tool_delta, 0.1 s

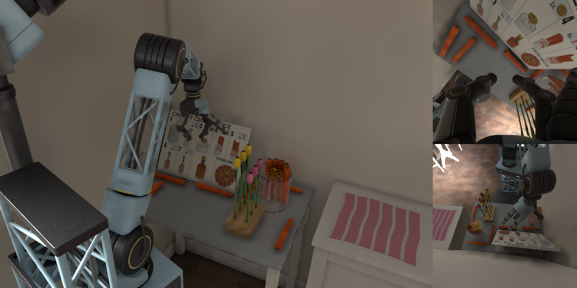R -76 782 1381, 3 100 2, 96 -3 27, 32, tips 0 -29 175, 30 125 157, 0 26 178, -30 125 157. Base. Camera 1806, 1 51 86, 100 -2 0

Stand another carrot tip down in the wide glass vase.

R516459552501500524499t500500500i500499500m500500500r500500500 B500500500
